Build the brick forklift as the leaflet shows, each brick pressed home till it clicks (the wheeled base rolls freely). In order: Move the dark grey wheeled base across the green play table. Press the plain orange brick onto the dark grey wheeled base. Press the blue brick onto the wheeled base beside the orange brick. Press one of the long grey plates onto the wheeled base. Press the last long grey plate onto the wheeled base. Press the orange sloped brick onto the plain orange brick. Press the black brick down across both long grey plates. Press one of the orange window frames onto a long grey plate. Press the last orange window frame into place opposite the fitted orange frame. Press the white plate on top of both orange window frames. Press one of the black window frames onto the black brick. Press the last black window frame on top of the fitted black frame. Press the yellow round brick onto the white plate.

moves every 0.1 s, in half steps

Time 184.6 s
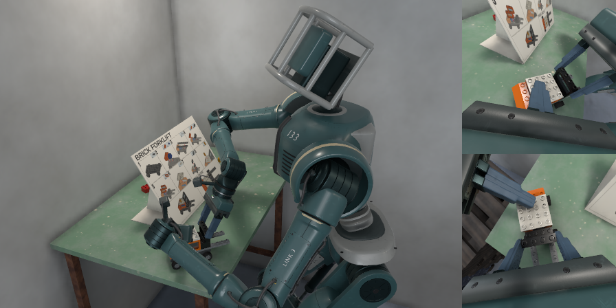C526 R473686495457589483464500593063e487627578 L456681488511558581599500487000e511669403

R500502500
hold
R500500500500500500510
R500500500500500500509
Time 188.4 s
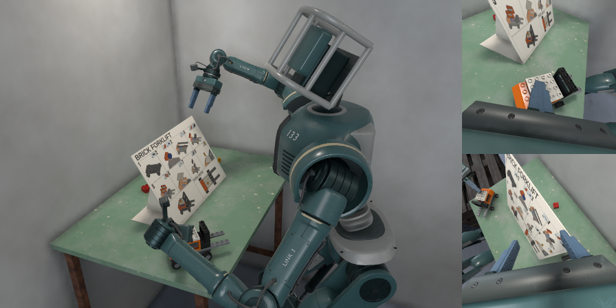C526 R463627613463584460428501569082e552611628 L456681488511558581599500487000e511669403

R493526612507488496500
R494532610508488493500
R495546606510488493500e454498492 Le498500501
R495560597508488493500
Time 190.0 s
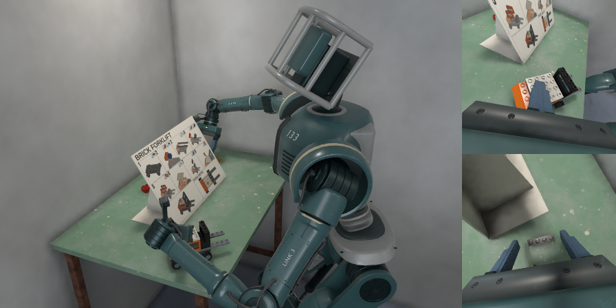C526 R463690645473589464419500559082e538624624 L456681488511558581599500487000e511669403

R498512501
hold
hold
R500500500
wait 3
R501516502
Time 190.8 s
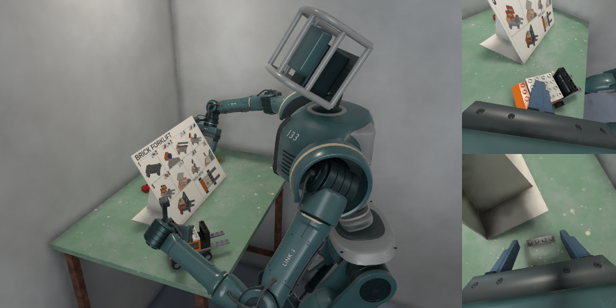C526 R462691645473589464419500559082e537624624 L456681488511558581599500487000e511669403

R501530502500498500500
R501538502
R499534502500498500490
R500526500
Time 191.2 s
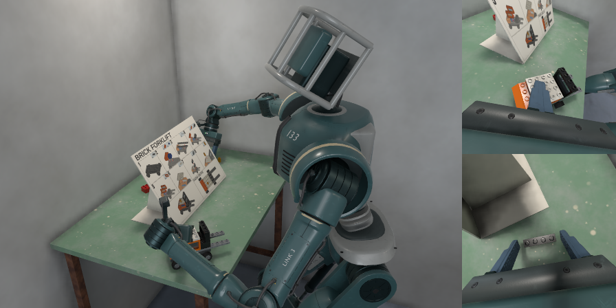C526 R463697646474589463419500558078e535627623 L456681488511558581599500487000e511669403

R500518500
hold
hold
hold
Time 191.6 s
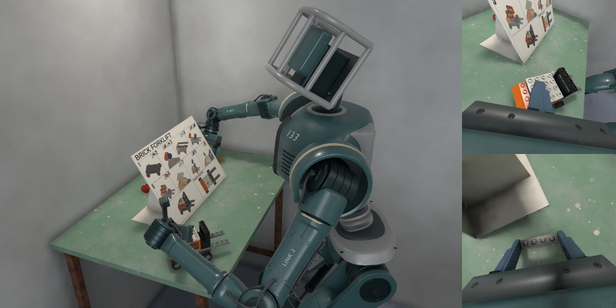C526 R463700646474589463419500558072e534629622 L456681488511558581599500487000e511669403

R500500500500500500460
R500500500500500500460
R500500500500500500460
R500500500499500498490
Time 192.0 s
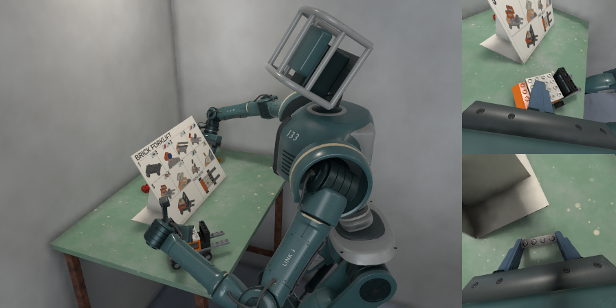C526 R463700646474589463419500558063e534628622 L456681488511558581599500487000e511669403

R498500501499500498490
R498502499500500500490
hold
hold
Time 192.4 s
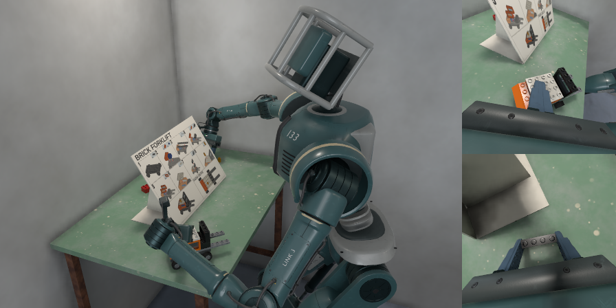C526 R462700645474589463419500558063e534629622 L456681488511558581599500487000e511669403

hold
hold
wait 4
R502478499
R500450500
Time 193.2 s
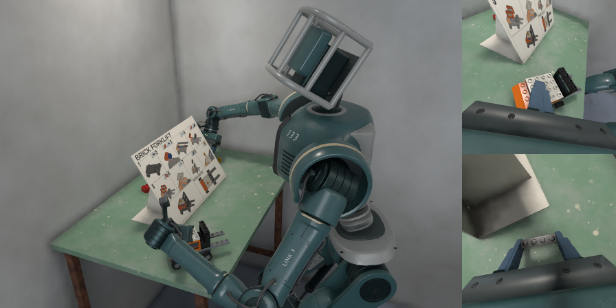C526 R463697645474589463419500558063e534628623 L456681488511558581599500487000e511669403

R499416502 L500504500
R498398501
R500388500
R500386500
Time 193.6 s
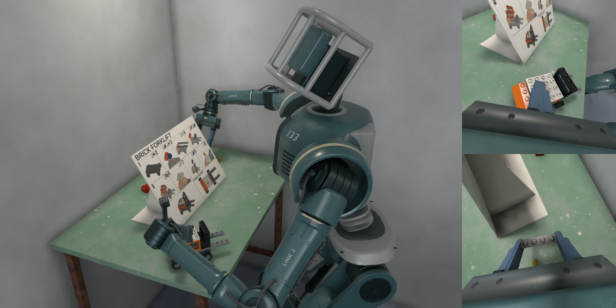C526 R463675646474589463419500558063e539621625 L456681488511558581599500487000e511669403

R500384500
R500384500e501464504
R499384498e494466500
R503386495500500500500
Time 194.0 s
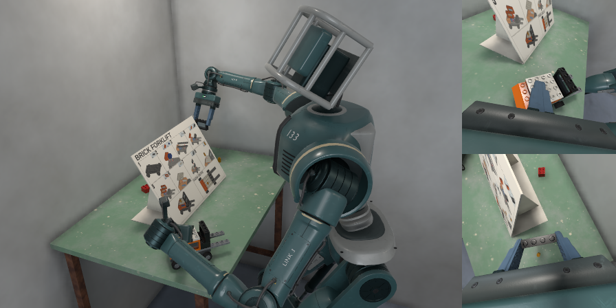C526 R463651645474589463419500558063e540614626 L456681488511557581599500487000e511669403

R512396478503504497500
R523406458507510496500
R536426436508514493500
R541448417507516494500
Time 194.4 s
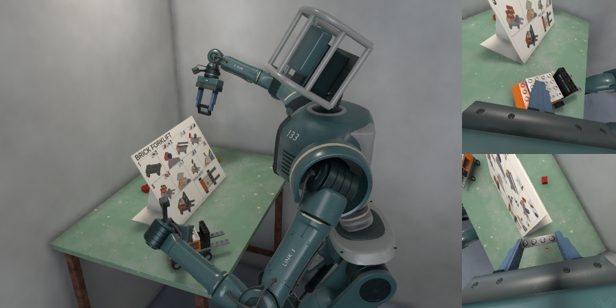C526 R468633635474592470423500564063e546610627 L456681488511558581599500487000e511669403

R530468402503514497500
R512482390500512500500
R492496386494506502500
R479502383491504505500
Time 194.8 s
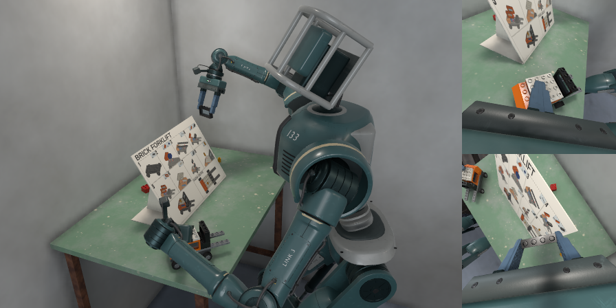C526 R470630613472592472428499570063e553610628 L456681488511557581599500487000e511669403

R471506384490502507500
R467508385490500509500
R461510386488498510500
R460510389488496510500
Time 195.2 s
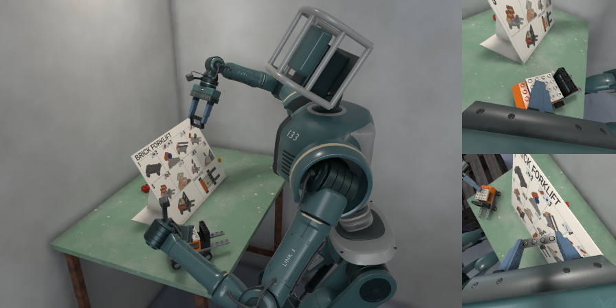C526 R462631589466588466429500570063e549611627 L456681488511558581599500487000e511669403

R461512388488498510500
R466512389490500509500e456500492 Le500500500
R475510386492504509500
R486506385493506506500
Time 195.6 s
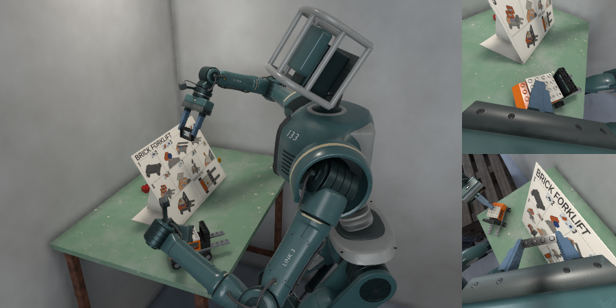C526 R456634565461583461429500571063e539611625 L456681488511558581599500487000e511669403

R496508387497508503500
R505508388498512501500
R513506388500516500500
R520504390501518498500e422486462
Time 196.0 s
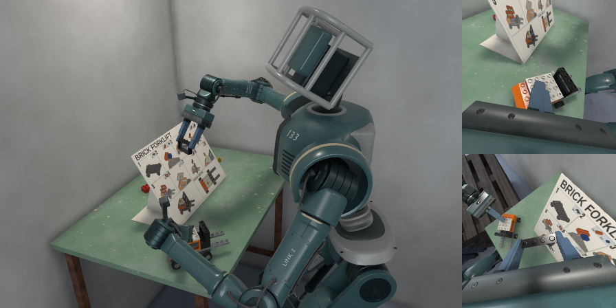C526 R457635542457583465436499577063e525611620 L456681488511558581599500487000e511669403

R527504392503518495500
R533504392502520493500
R538506393504522493500
R538506395504522493500
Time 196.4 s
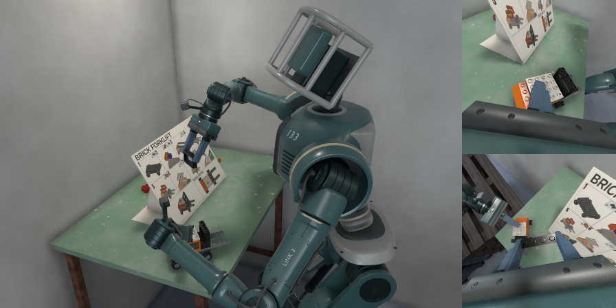C526 R464636519456586474448499585063e505607607 L456681488511558581599500487000e511669403

R539512397504522491500
R540522399502522491500e425476391
R535544406502520491500e438488395
R529564421502516493500
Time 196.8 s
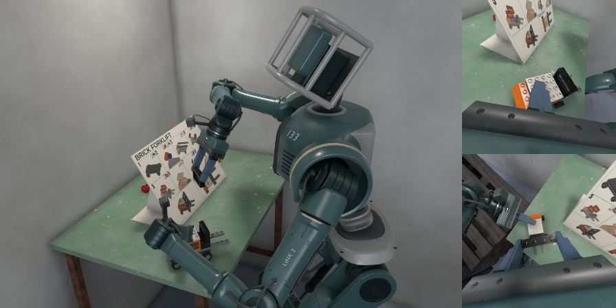C526 R472643499458589483461499592063e489602585 L456681488511557581599500487000e511669403

R518588453
R507602481499504498500
R501602498
R500590500
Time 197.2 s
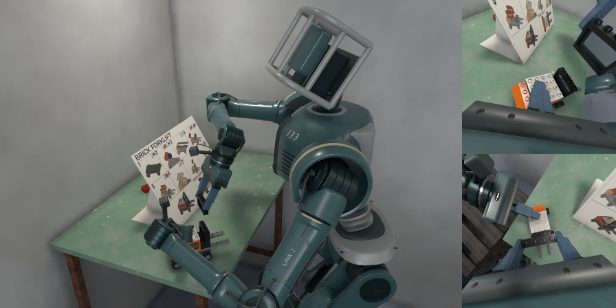C526 R473663495458590484464500593063e485612577 L456681488511558581599500487000e511669403

R500572500
R500554500
R500536500
R498522501
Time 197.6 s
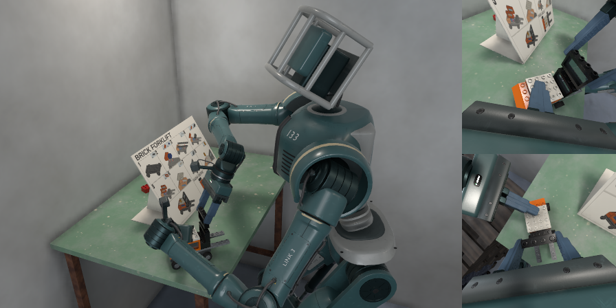C526 R473673495458590484464500593063e485619577 L456681488511558581599500487000e511669403

hold
R500502500
R500500500
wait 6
R498498501
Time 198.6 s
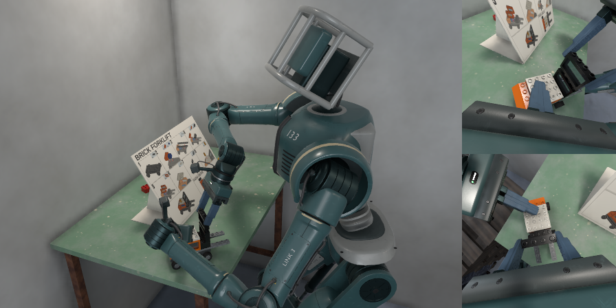C526 R473674495458590484464500593063e486620578 L456681488511557581599500487000e511669403

hold
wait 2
R500502500
hold
R500504500
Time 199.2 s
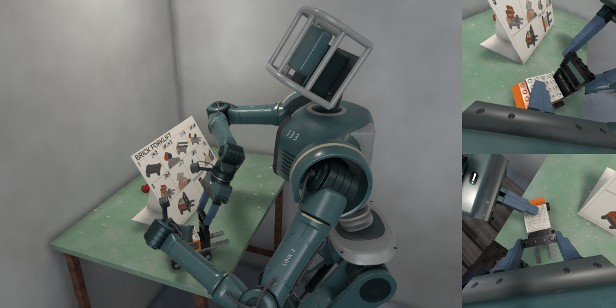C526 R473674495458589484464500593063e486620578 L456681488511557581599500487000e511669403

R500506500
R498506501
R498504501
R500504500
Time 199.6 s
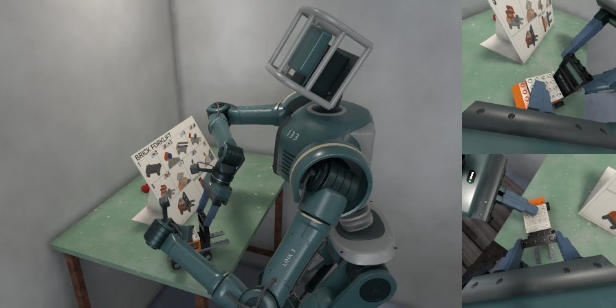C526 R473675495458589484464500593063e486621578 L456681488511557581599500487000e511669403

R500504500
hold
R499504498
hold
R500506500
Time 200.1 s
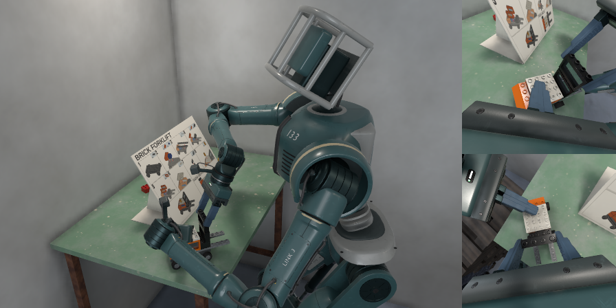C526 R473675495458589485464499593063e486621577 L456681488511558581599500487000e511669403

R500508500
R502514501501500498500e499500498
R502520501501500496500e500502500
R502524501
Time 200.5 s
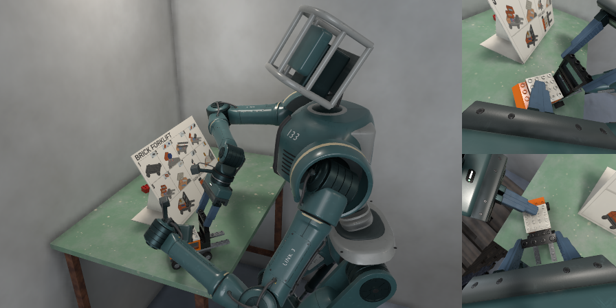C526 R473675495458589485464499593063e485620577 L456681488511558581599500487000e511669403

R502526501503500495500
R502524501505500496500
R502524501501498496500
R502522501498498494500
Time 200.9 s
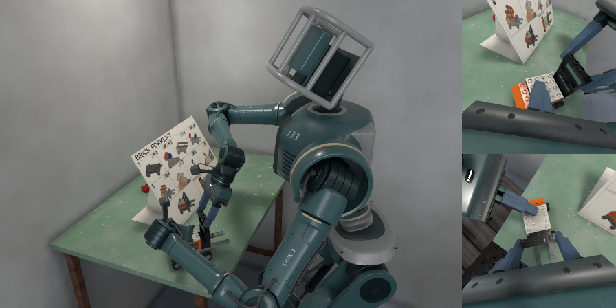C526 R473676495457589485464499593064e485620577 L456681488511557581599500487000e511669403

hold
R502520501503500495500
hold
hold
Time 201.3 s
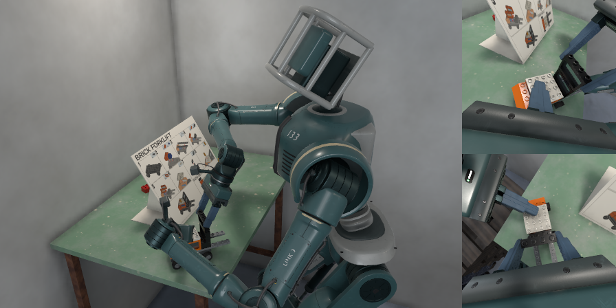C526 R473676495458589484464500593063e486621577 L456681488511557581599500487000e511669403

R502514501501500498500
R501508502
R500504500
R498502501500500500500
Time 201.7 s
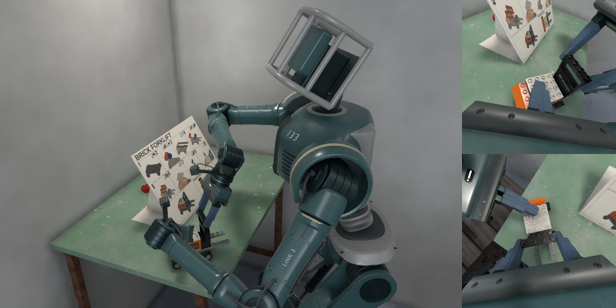C526 R473676495459590484464500593063e485621577 L456681488511557581599500487000e511669403

R500500500
R500500500500500500510
R500500500500500500509
hold
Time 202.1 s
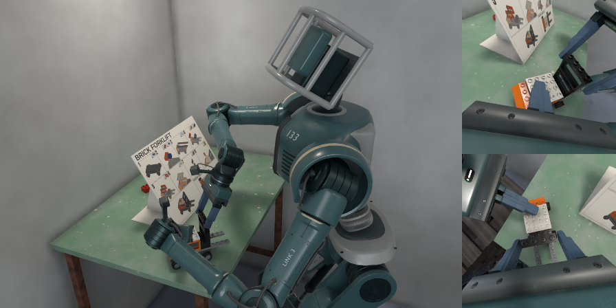C526 R473676495458589484464500593072e486621577 L456681488511557581599500487000e511669403

hold
R498500501
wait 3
R500478500
R500458500501500498500
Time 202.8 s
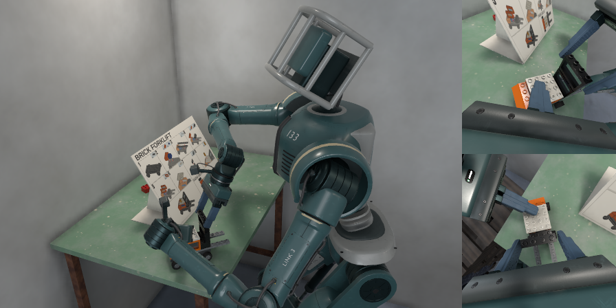C526 R472674495458589484464500593072e486620578 L456681488511558581599500487000e511669403

R500458500505500488500
R502474499510500476500
R502488501512500469500
R502498501513500467500
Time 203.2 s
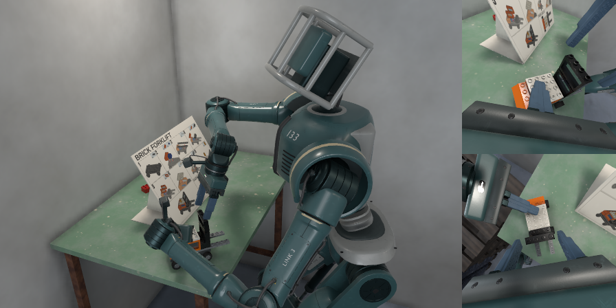C526 R473668495471595489464500593072e484615576 L456681488511557581599500487000e511669403

R502502501512500469500
R504502501511500472500
R502504501508500477500
R502504499507500481460
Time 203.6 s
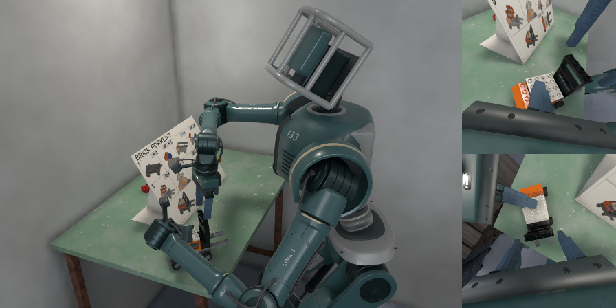C526 R474668495491600496464500593072e483615572 L456681488511558581599500487000e511669403

R501502502507500488460
R500500500504500491460
R500500500501500496460
R500500500499500498460
